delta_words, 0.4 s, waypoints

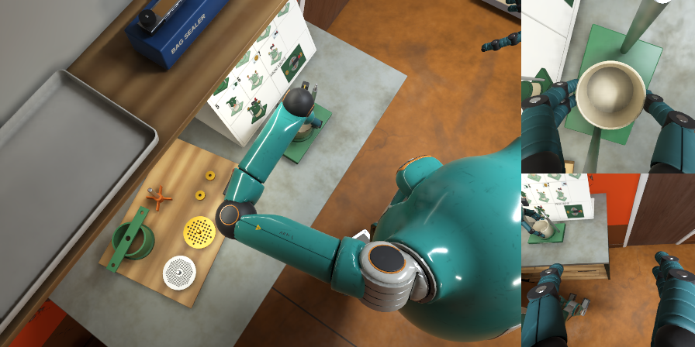R 565 735 603, -59 71 39, 56 0 83, 126, tips 0 -75 146, 12 74 147, -12 74 147. L 96 988 479, 8 96 28, 94 2 -33, 83, tips 0 54 145, 12 -45 146, -12 -46 146. Base. Camera 1048, -1 95 30, 100 1 0

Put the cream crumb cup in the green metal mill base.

R right 0t500500500i500500500m500500500 L down 2 tipaway 0 open 8t500505499i500495499m500496500 B500500500
